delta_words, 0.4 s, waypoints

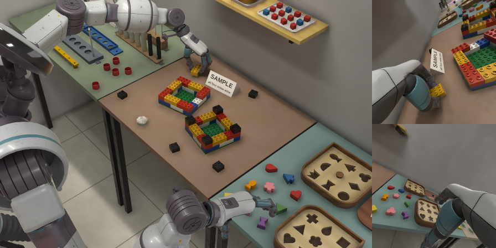R 164 1094 774, 35 93 13, 87 -37 33, 119, tips 21 -14 152, 30 130 154, 6 130 154. L 39 1248 1717, 1 100 1, -93 1 38, 26, tips 21 -34 153, 30 -80 154, 6 -80 154. Base. Camera 1281, 0 68 73, 100 1 0

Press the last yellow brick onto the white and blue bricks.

R right 0t500500500i500500500m500500500 L left 2 up 51 near 49 tipaway 1 cw 3 tipright 1 close 15t503473492i500518494m500510497 B500500500
